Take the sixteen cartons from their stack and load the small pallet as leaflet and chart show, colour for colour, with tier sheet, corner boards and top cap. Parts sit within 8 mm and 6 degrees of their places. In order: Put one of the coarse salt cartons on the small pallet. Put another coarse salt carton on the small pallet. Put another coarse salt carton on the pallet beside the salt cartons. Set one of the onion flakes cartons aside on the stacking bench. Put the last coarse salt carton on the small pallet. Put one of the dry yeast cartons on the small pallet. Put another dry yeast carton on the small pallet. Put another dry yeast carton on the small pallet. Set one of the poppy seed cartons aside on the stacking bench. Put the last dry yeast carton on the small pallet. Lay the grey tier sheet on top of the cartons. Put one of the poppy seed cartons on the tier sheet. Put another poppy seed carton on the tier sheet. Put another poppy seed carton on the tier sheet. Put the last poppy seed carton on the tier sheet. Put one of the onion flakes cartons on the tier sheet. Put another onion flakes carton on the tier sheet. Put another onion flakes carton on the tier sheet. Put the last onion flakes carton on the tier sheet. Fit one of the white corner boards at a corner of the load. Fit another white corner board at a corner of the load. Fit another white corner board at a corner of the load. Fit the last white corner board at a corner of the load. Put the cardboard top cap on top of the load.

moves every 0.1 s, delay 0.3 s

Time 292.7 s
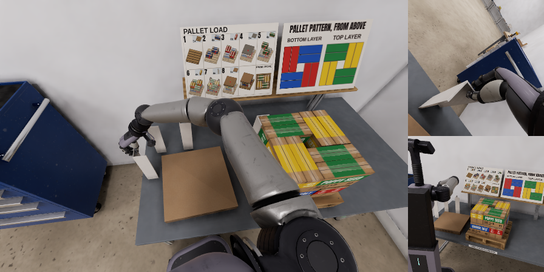C552 R429641341500600500404500471001t512532605i518546606m504545606r489546602e513570321 E477553

R500478499i499492497m500497498e505489501
R501459498500499500500t500511496m500497499r500498499e509478501
R504440495500497500500e513466500
R509426488501492500500e519459499
R517421479501486500500
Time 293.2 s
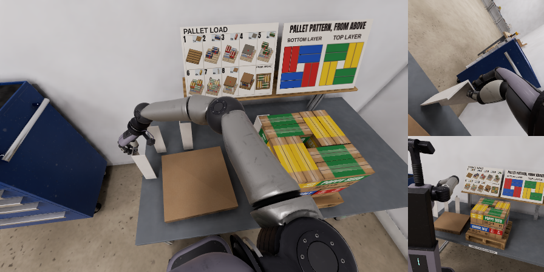C552 R429636341500600500404500471000t513534604i517547605m504545605r489542602e514567322 E477553

R527424468501479499500
R536430459501471498500
R543438451502466498500
R547444446502462498500
R549448444502460498500
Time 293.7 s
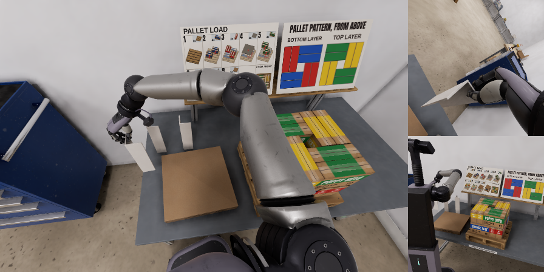C552 R437607333500600501412501452000t513534604i517547605m504545605r489542602e524550321 E477553

R550449443502459498500
R550450443502459498500e527483492
R550450443502459498500e524485491
R550451443502459498500
R550451443502459497500
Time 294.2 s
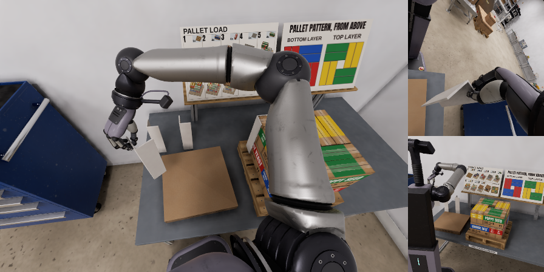C552 R456586311500600505449505414000t513534604i517547605m504545605r489542602e538540318 E477553

R549452444502460497500
R547454446501461497500
R542460453501466498500
R533468462501472498500
R523478474501481498500
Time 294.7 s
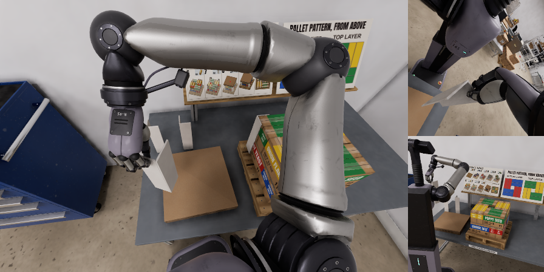C552 R476566290498600509501509400000t513534604i517547605m504545605r489542602e545533313 E477553

R512487485500489499500
Rt499511496i500492497m500499499r501498499
hold
hold
hold
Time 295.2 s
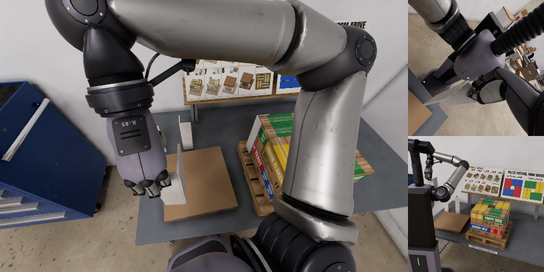C552 R485557279497600509527510404000t513533604i517547605m504545605r489542602e546529310 E477553

B500499500
B498494500
B496487500
B494480500
R504500500500500500500 B492473500
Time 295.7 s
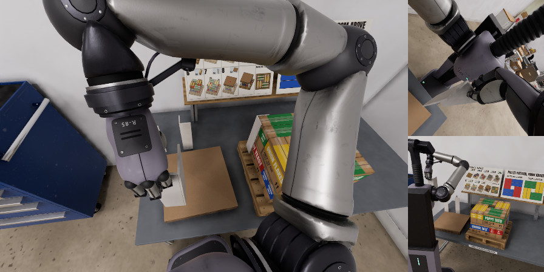C552 R485557279498600509528509404000t512533604i518547606m503545605r489542602e547529310 E477553

R502500500 B490466500
B489461501
B488456501
B486450500
B484445500
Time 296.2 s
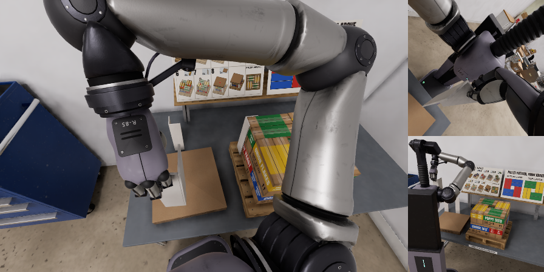C552 R485557279498600509528509404000t512533604i518547606m503545605r489542602e546530310 E477553

B483441501
B482438501
B481435500
B480433500
B480431500
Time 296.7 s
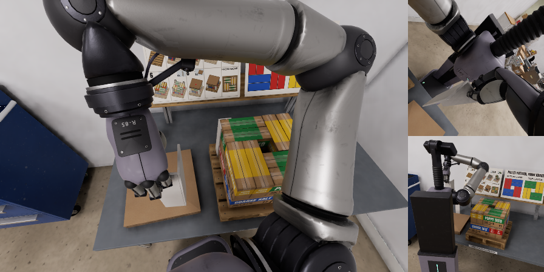C552 R485557279498600509528509404000t512533604i518547606m503545605r489542602e546530310 E477553

B480430501
B480430501
B480430501
R499499499m500499500 B480431500
B481433500
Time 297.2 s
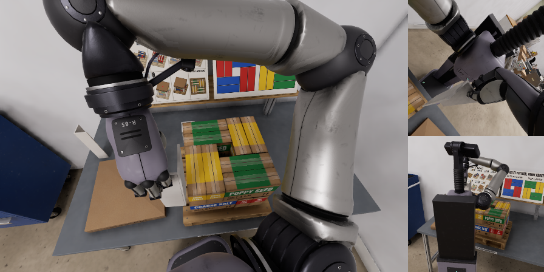C552 R485557279498600509528509404000t512533604i518547606m503545605r489542602e546530310 E477553

B482436500
B483439501
B483443501
B484447500
B486452500
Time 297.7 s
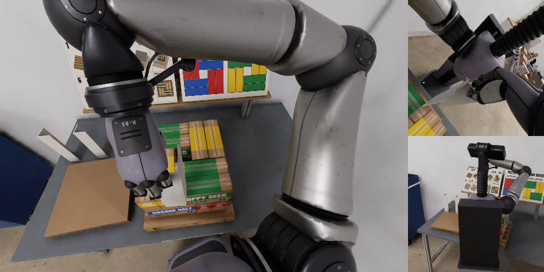C552 R485557279498600509528509404000t512533604i518547606m503545605r489542602e546529310 E477553

B488458500
B490464500
B491469500
B493476501
B495483501
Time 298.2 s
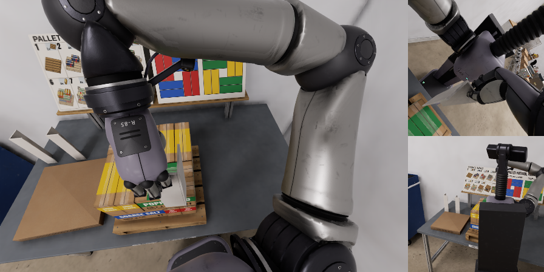C552 R485557279498600509528509404000t512533604i518547606m503545605r489542602e545529310 E477553

B497489500
hold
hold
hold
hold
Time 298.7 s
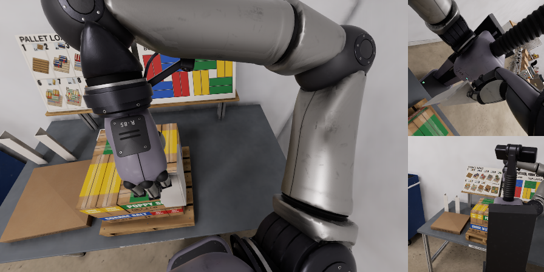C552 R485557279498600509528509404000t512533604i518547606m503545605r489542602e545529310 E477553

hold
hold
hold
hold
R499512499
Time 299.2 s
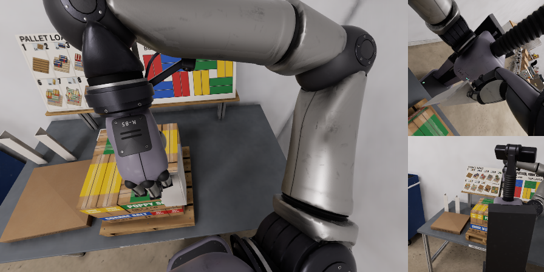C552 R485557279498600509528509404000t512533604i518547606m503545605r489542602e546529310 E477553

R500526498
R500545498
R500558498
R500567497
R500570497
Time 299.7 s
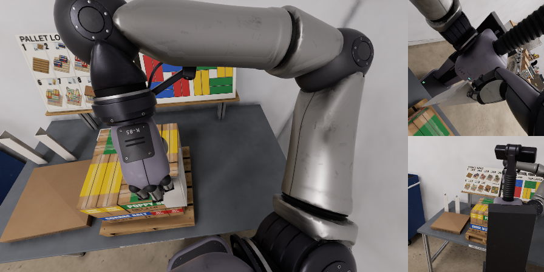C552 R485564279498600509528509404000t512533604i518547606m503545605r489542602e547532312 E477553

R501572497500501500500
R500571497
R498569499e490527514
R495565502e486528514
R493554504
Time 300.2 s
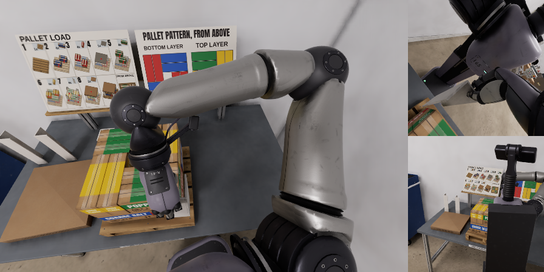C552 R485592279498600509527509404000t512533604i518547606m503545605r489542602e547540317 E477553

R492541505
R494525503
hold
R498504500
hold
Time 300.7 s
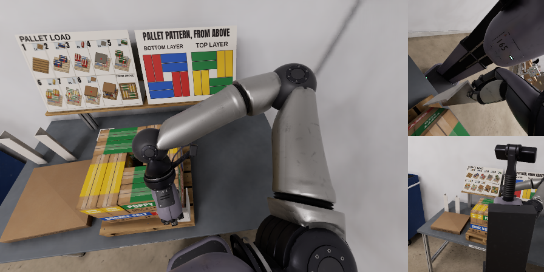C552 R483613280498600508527509404000t512533604i518547606m503545605r489542602e542549321 E477553

hold
hold
R493504504503498499500
R486509508505496498500
R483515510505496498500
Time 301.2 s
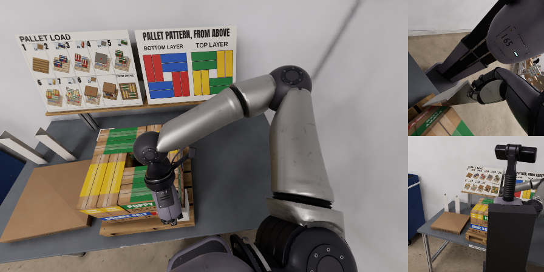C552 R483614280498600509527509404000t512533604i518547606m503545605r489542602e541550321 E477553

R484518510
R490519507
R495518504
R498512501
hold
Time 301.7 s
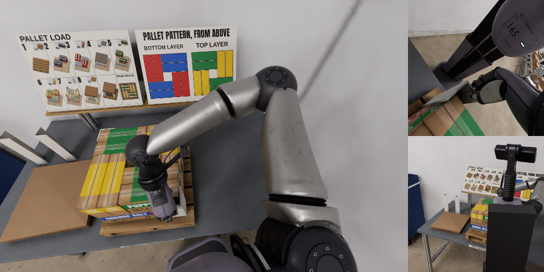C552 R478620284500599513531513406000t512533604i518547606m503545605r489542602e534551322 E477553

R499502499
hold
hold
Rt499505498i500496498m500500501r500499500
Rt501500500i500500501m500500501r500499500
Rt500499500i500502500m500502500r500502500
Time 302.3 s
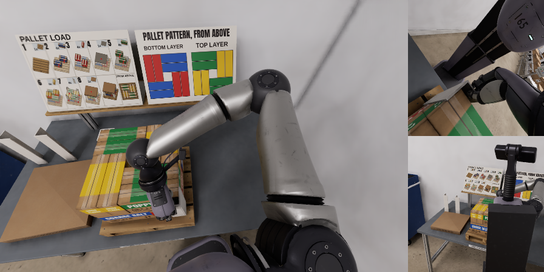C552 R477623284499599514531513406001t512532605i518547606m503545606r489542602e532552322 E477553

Rt500498500i500503500m500503499r500504500
Rt500497499i500504499m500505499r500504500
Rt500495500i500505500m500505500r500509500
Ri500503500m500504500r500508500
hold
R499495500t500498500
R499486500t500498500
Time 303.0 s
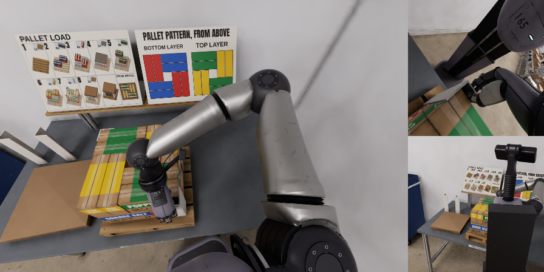C552 R477623284499599514531513406011t513528604i518552606m503551605r489550602e532552322 E477553

R499476500500501500500t500498500
R500469499
R499469501
R497473506e507494498
R492481517498501500500e503500500
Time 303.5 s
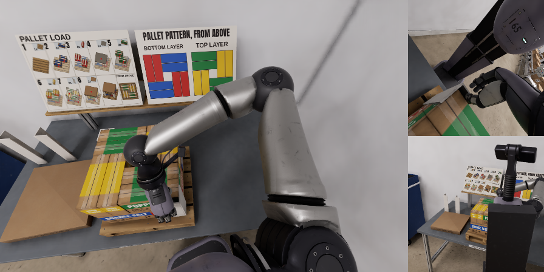C552 R477617285499599514530513406014t512526604i518553606m503552605r489553602e534549321 E477553

R486489530497501500500e498506502
R480495546495501500500t500501500e492512504
R474499561494501500500
R471500569493501500500
R470500572494501499500
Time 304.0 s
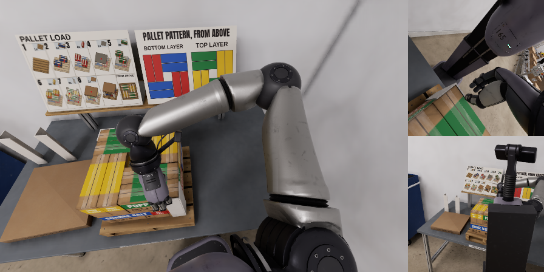C552 R473610293499599511529510405014t512526604i518553606m503552605r489553602e535549322 E477553

R473500564495501499500
R478500551496501500500
R485500534497501500500
R492499519
hold
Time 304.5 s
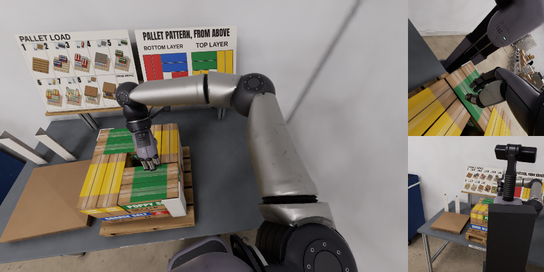C552 R463610319500600501528501404013t513527604i518553606m503552605r489553602e523555322 E477553

hold
hold
hold
hold
B502503500
B507508500
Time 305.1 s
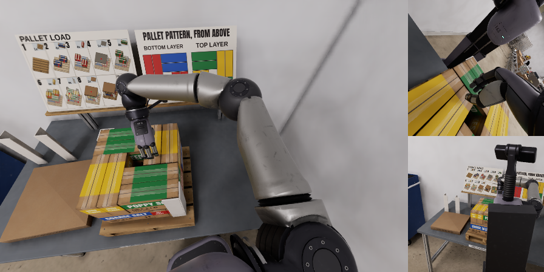C552 R461610324500600500527500404013t513527604i518553606m503552605r489553602e520557322 E477553

B512515500
B517521499
B522527499
B526532500
B529536500
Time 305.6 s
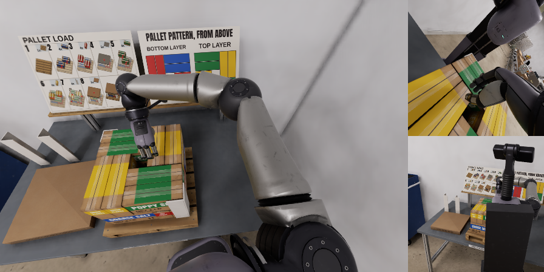C552 R460610324500600500527500404013t513527604i518553606m503552605r489553602e519557322 E477553

B533540499
R499500499 B537545499
B540549499
B541551499
B543553499
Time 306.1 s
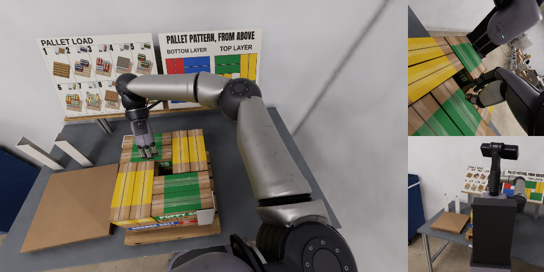C552 R460610324500600500527500404013t513527604i518553606m503552605r489553602e519557322 E477553

B545555499
B546556499
B545556499
B545555499
B544554499
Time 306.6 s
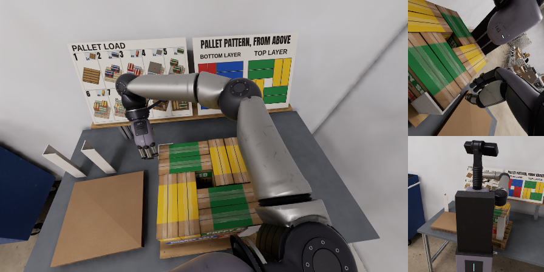C552 R461610324500600500527500404013t513527604i518553606m503552605r489553602e520557322 E477553

B542552499
B540550499
B538547499
B535543499
B532538499
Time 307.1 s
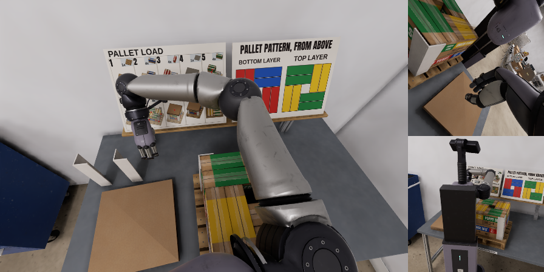C552 R461610323500600500527500404013t513527604i518553606m503552605r489553602e520557322 E477553

B528534499
B524529500
B519523500
B514518500
B509512500
